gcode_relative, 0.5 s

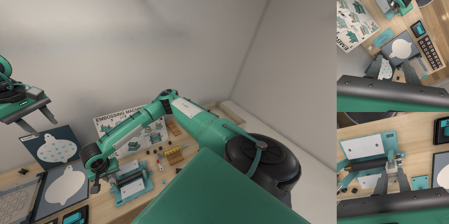R 463 -12 140, 0 0 -100, 32 95 0, 23. L 605 61 444, 0 0 -100, -44 90 0, 47. Base. Camera 118 -58 751, 54 -52 -66, -69 -73 0

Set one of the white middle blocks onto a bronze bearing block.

T1 G91 G1 X0.0 Y0.0 Z-35.5 A0.0 B0.0 C0.0 S0.0
